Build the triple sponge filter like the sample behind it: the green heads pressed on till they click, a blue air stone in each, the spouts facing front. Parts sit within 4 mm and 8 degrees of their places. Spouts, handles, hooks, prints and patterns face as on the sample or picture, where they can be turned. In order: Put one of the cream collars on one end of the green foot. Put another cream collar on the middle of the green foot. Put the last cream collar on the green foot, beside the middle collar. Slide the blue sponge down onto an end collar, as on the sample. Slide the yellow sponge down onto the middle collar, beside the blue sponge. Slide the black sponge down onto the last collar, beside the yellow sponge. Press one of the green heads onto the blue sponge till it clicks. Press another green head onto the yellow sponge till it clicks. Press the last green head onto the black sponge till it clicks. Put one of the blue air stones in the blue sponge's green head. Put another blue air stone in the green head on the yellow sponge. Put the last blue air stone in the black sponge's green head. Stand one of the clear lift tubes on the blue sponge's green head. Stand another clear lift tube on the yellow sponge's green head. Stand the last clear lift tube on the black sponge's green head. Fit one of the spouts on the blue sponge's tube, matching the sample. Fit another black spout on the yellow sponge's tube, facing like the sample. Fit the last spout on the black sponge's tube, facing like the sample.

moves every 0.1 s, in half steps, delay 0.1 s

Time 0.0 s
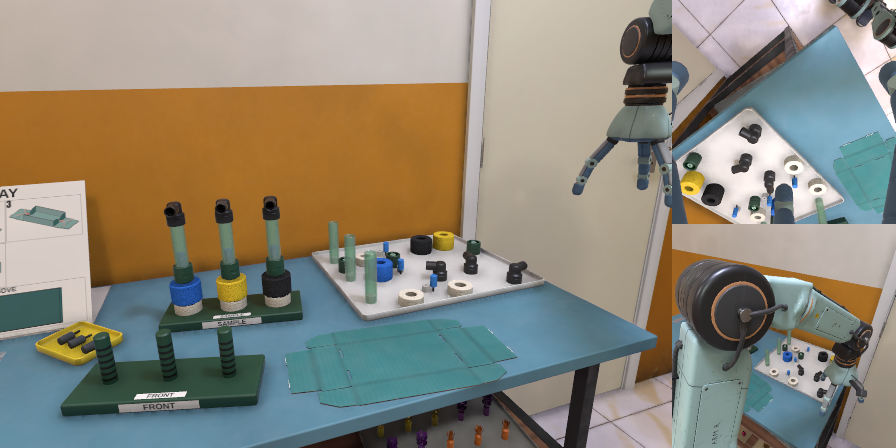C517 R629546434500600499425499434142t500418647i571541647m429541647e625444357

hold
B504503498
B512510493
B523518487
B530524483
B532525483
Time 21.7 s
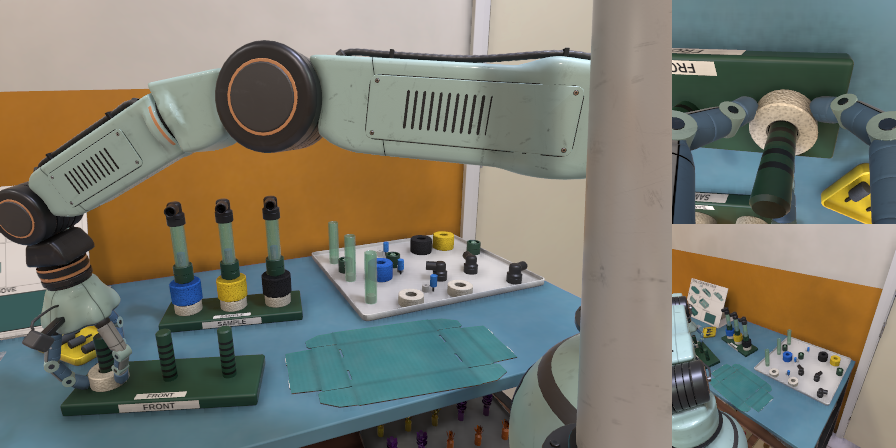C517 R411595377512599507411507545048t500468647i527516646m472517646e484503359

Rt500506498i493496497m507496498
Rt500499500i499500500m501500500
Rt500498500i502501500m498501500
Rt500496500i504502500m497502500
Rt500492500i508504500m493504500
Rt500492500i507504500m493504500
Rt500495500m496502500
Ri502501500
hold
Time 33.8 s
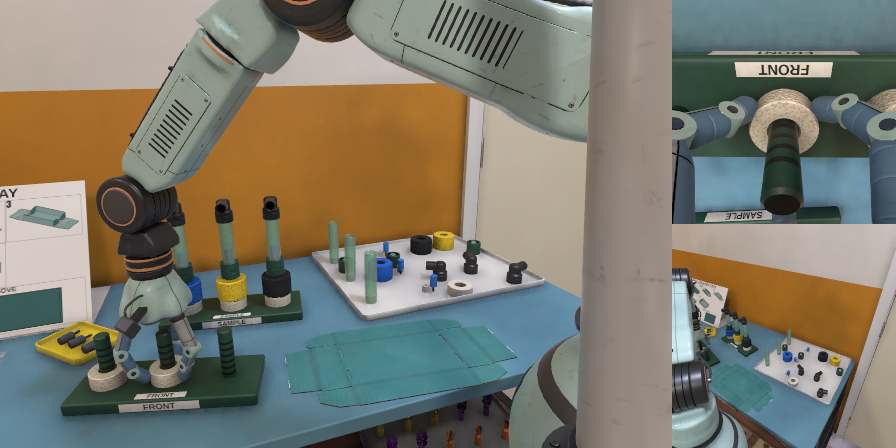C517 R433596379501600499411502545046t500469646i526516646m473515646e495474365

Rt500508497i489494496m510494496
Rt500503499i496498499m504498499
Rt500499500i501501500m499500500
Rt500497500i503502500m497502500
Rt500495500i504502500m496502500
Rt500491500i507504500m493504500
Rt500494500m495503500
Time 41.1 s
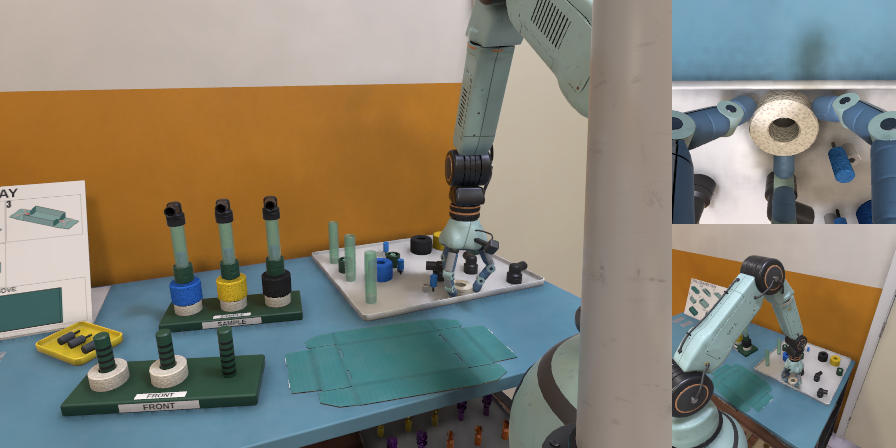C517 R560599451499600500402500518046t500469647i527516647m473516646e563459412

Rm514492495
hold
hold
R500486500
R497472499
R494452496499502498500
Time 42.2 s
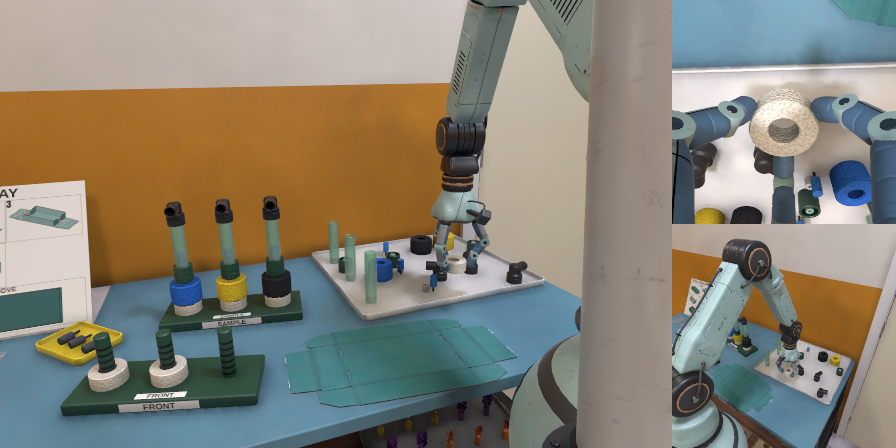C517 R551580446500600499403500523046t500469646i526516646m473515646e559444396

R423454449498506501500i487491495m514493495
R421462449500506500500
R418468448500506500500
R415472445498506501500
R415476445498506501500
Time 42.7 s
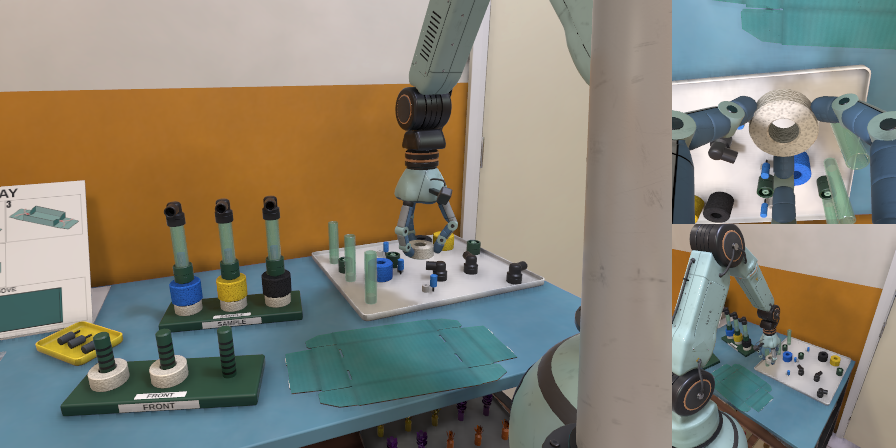C517 R530569431501600500404501528046t500469646i526516646m473515646e551437382

R415480445498506501500
R415484445498504501500
R415486445498504501500
R413490446498506501500
R411492444499506503500
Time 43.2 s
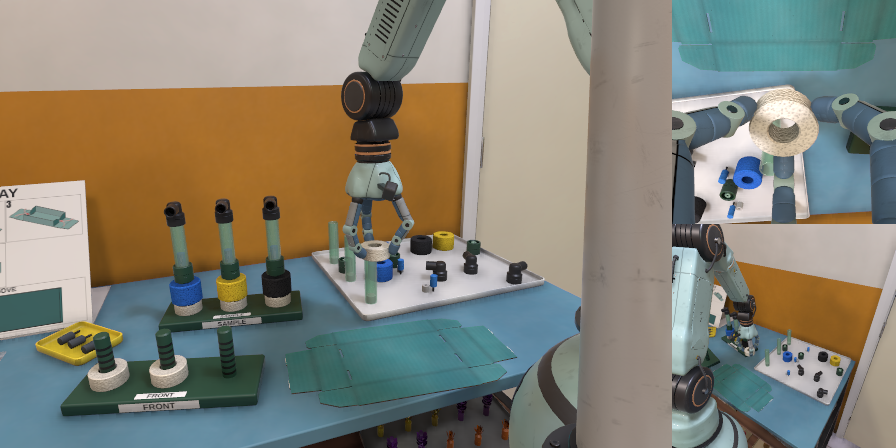C517 R507564416502600499406502533046t500469646i526516646m473515646e544435374

R413494444499506503500
R414496443498506501500
R415500445498506501500
R413502446499506503500
R413504446499506503500
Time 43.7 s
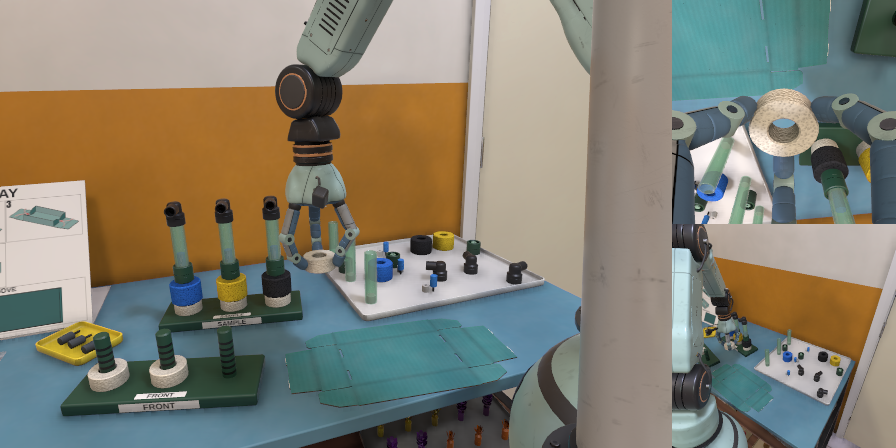C517 R484563400502600499408502538046t500469646i526516646m473515646e533438369

R413508444498506501500
R415514445498506501500i488490495
R418518446
R428524453500504500500
R440530462500506500500
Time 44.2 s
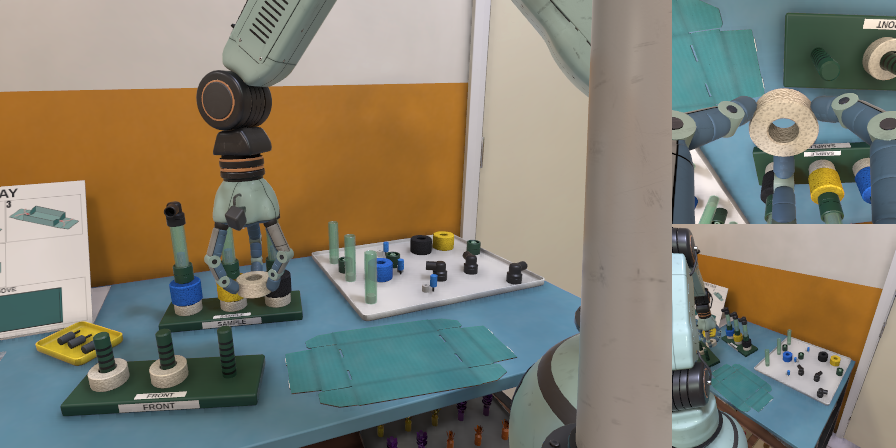C517 R461566385502600498410502543046t500469646i527515646m473515646e519445365

R462532477
R484530491
R497518497499500503500
hold
hold
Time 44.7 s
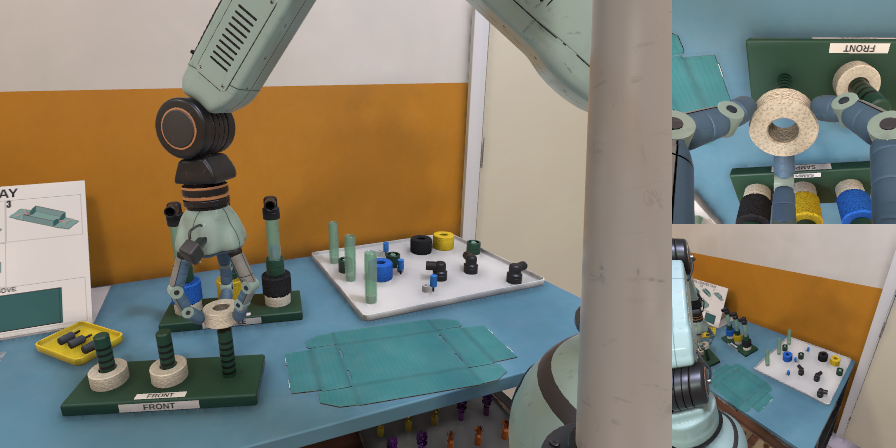C517 R455573380502600498411502545046t500469646i527515646m473515646e514450364

hold
R499508503
R499516503
R498520501
R500522500
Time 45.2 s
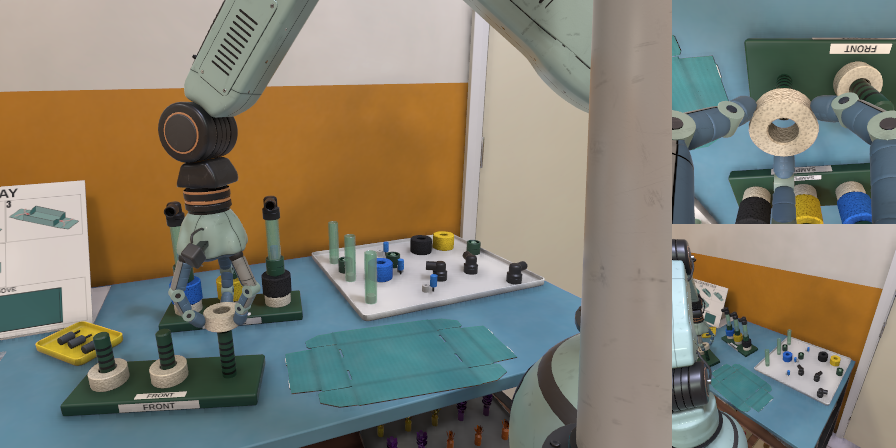C517 R454575380501600498411502545046t500469646i527515646m473515646e513451365

R502530499
R500538500
R500546500
R500552500
R500552500
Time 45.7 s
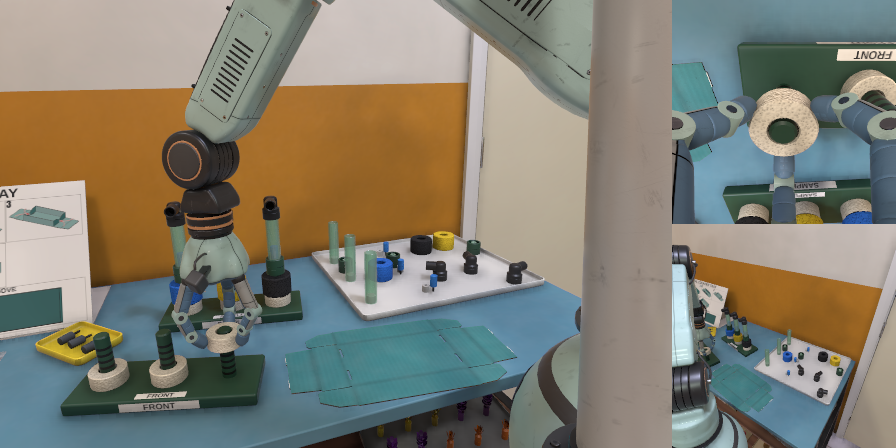C517 R454585380501600498411502545046t500469646i527515646m473515646e507457367

R500548500
R500536500
R500524500
R500512500
hold
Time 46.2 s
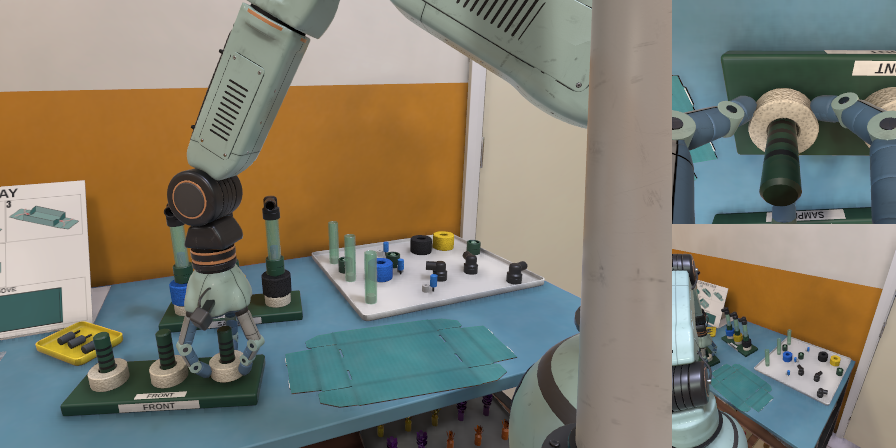C517 R454595380501600498411502545046t500469646i527515646m473515646e503463368

Ri487492495
hold
Rt500509498i490494497m510495497
Rt500503499i497498499m503498499
Rt500499500i501500500m499500500
Rt500497500i503501500m497502500
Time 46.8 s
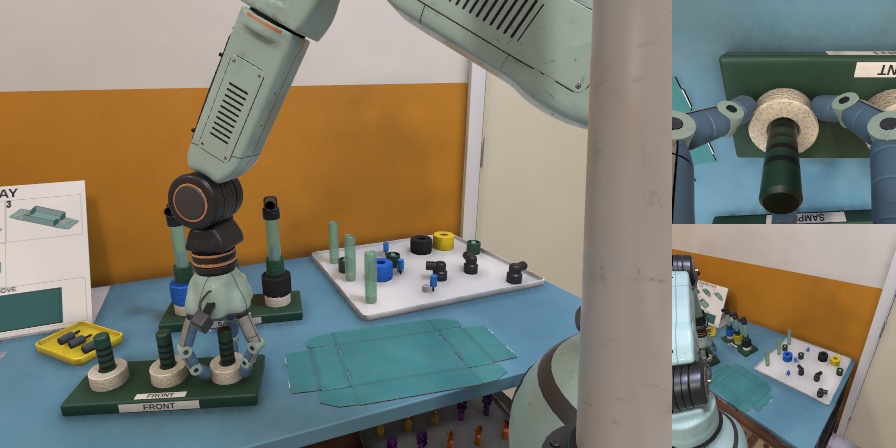C517 R454596380501600498411502545048t500467647i528516647m473516646e504463368

Rt500495500i504502500m496503500
Rt500492500i507504500m493504500
Rt500495500i505504500
hold
Rm499501500
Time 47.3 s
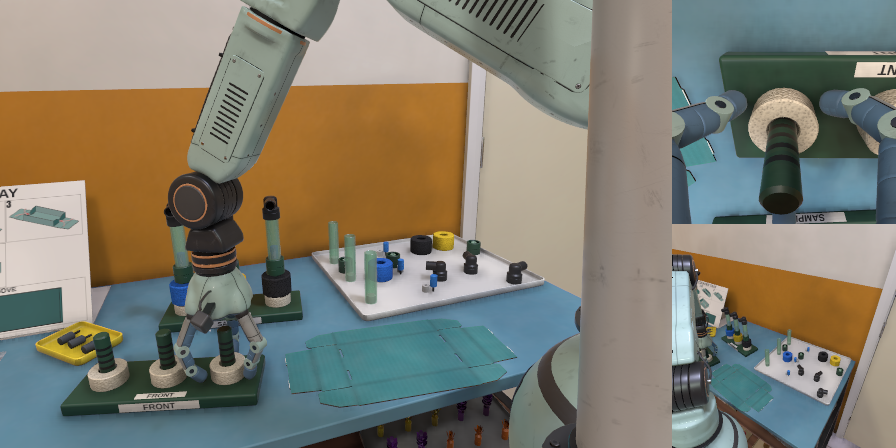C517 R454596380501600498411502545064t500460647i535520647m466520646e504463368

hold
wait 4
R500486500t500498500i502501500m498501500
R500468500
R502448499i501501500
R502434499
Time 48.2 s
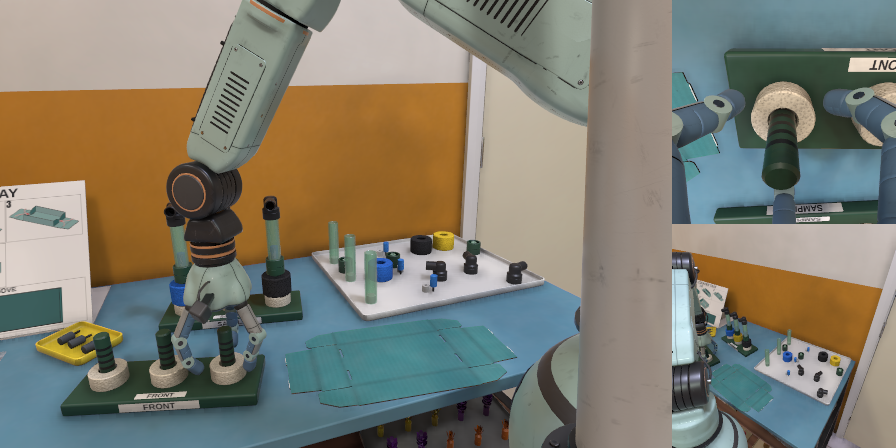C517 R454589380501600498411502545067t500459647i536521647m464521646e507458367

R505432502
R514440504
R538448512500498500500
R563454522
R580460534500498500500
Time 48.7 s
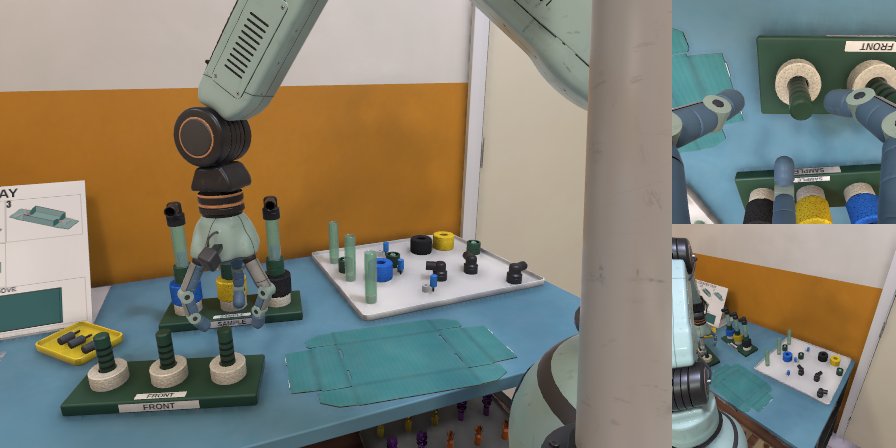C517 R462573383501600498410501544067t500458647i536521647m464521646e518446366

R587470542
R587478548501496497500
R586480553
R582484560
R581488567500498500500
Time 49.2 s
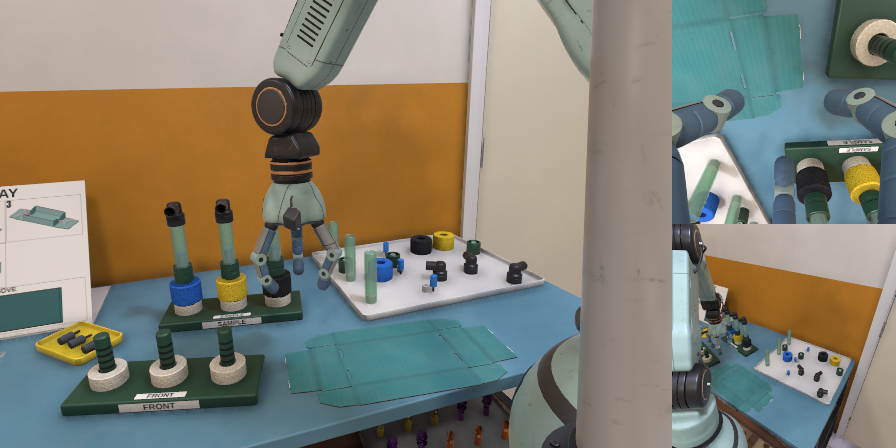C517 R485567397501600498409501542067t500458647i536521647m464521646e534438369

R576492571500496500500
R573494574502496499500
R568498578
R563500584501498497500
R556502588501496497500
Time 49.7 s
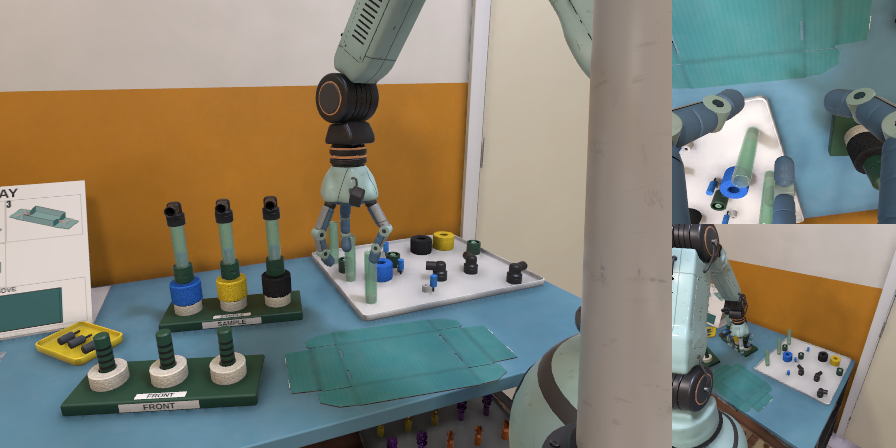C517 R504565418500600498408501539067t500458647i536521647m464521646e543437377

R553506592
R548508594502498499500
R539510594502498499500
R534514596502496499500
R529518600
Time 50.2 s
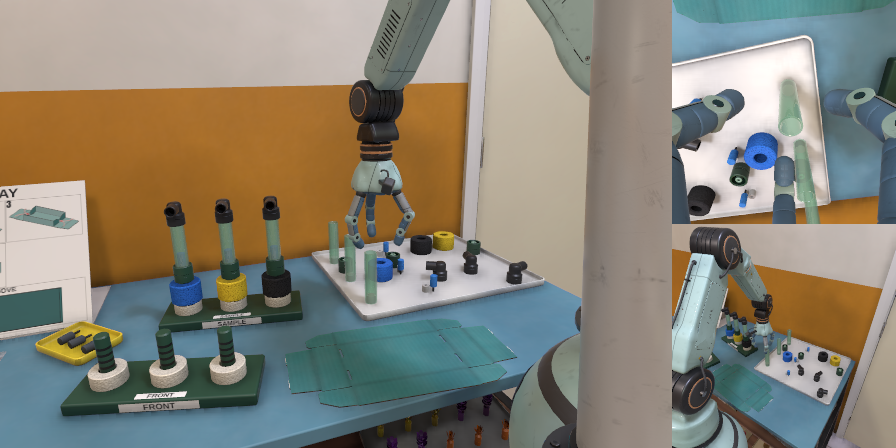C517 R516568444500600498407501536067t500458647i536521647m464521646e546444390

R522522600502498499500
R516526600502498499500
R510534594502496499500
R505544587
R499550564503498501500
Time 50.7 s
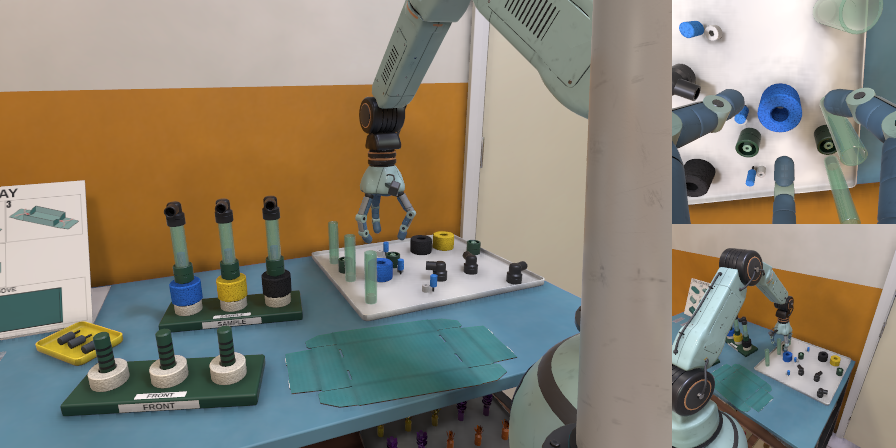C517 R520576470500600498406501534067t500458647i536521647m464521646e545460407

R498554537
R496546514
R499536503
R498518501
hold
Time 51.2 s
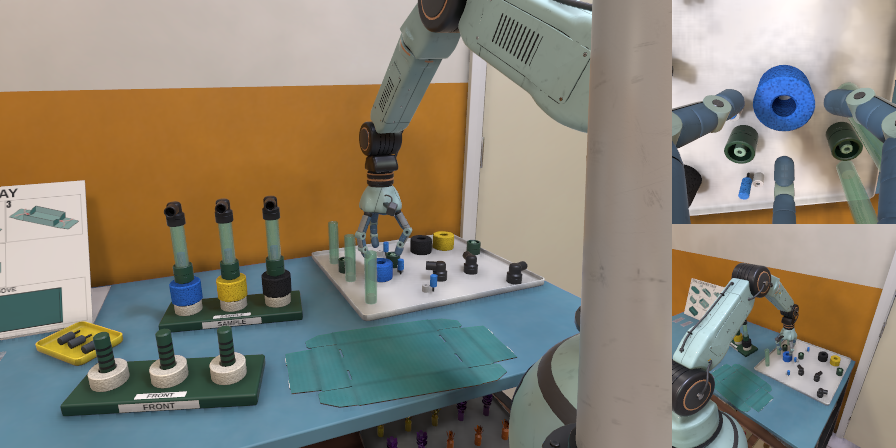C517 R519587475500600499406500534067t500458647i536521647m464521646e544468413

hold
R499500498500498500500
hold
hold
R500510500
R500524500
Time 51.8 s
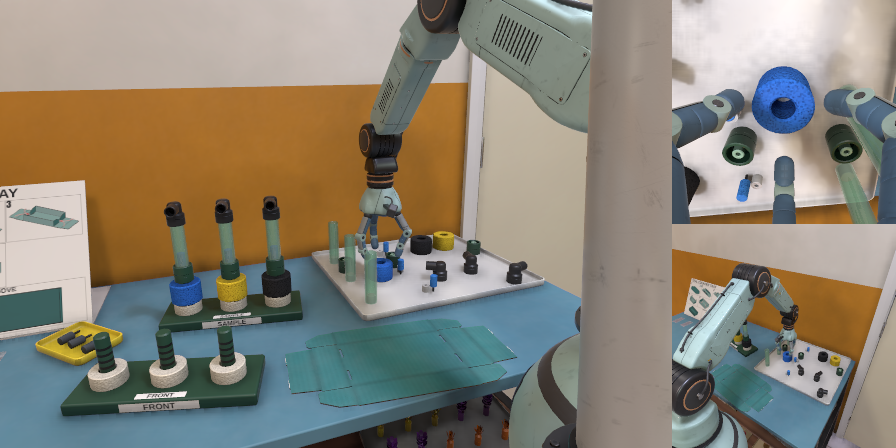C517 R519587475500600499406500533067t500458647i536521647m464521646e544469413

R501534502
R501538502
R500534500
R500524500
R499514498
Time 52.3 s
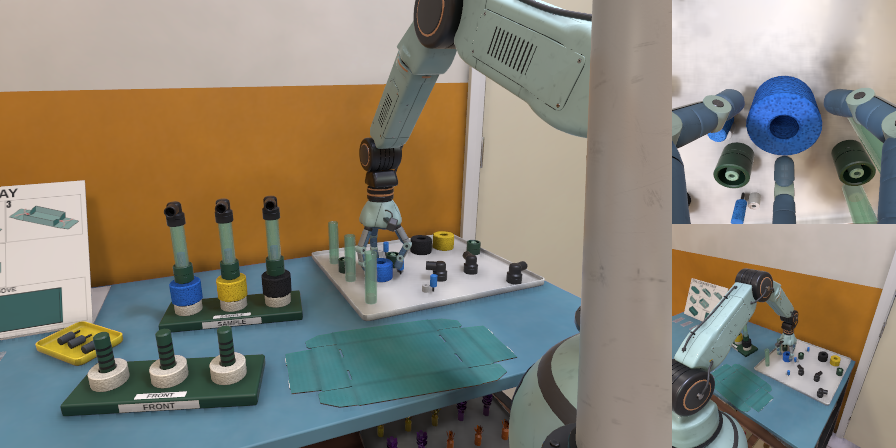C517 R519596475500600499406500533067t500458647i536521647m464521646e543474416

hold
R500500500
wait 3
Rt500505500i496497500m504498500
hold
Rt500505500i496497500m504498500
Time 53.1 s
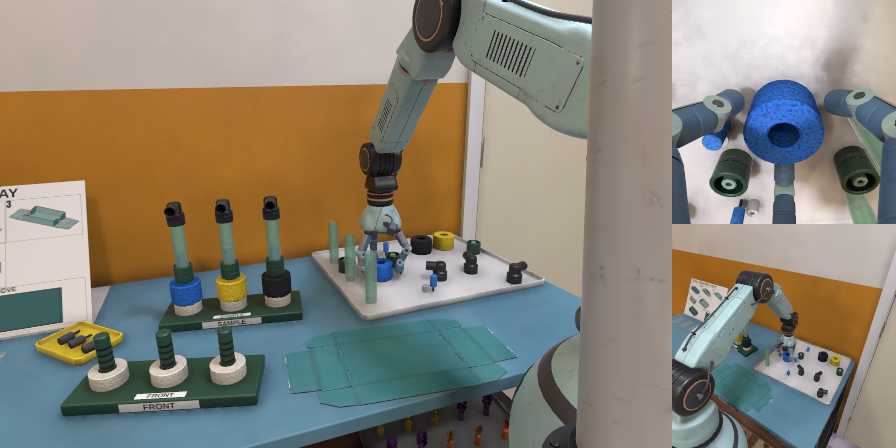C517 R519597475500600499406500533064t500461647i535520647m465520646e543475416

Rt500505500i496498500m504498500
Rt500505500i496498500m504497500
Rt500505500i496498500
Rt500502499i497498499
Rt500503499i496497499m504498499
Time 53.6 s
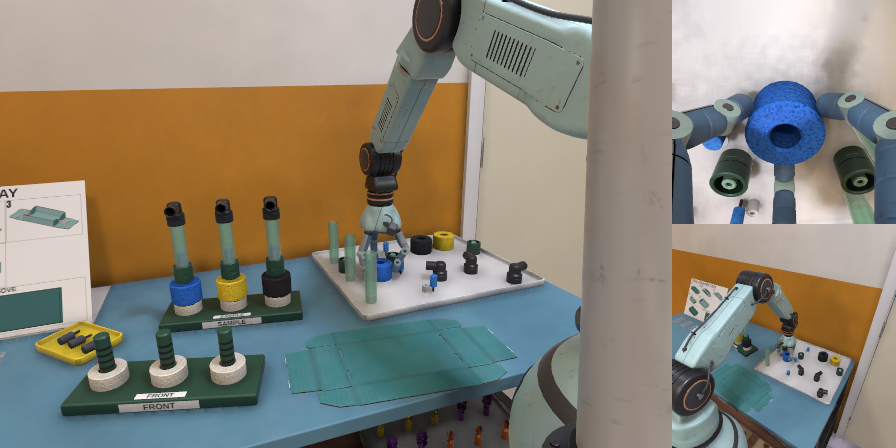C517 R519597475500600499406500533054t500466647i531518647m469518647e543474416

hold
hold
R500486500
R500468500
R500446500500502500500
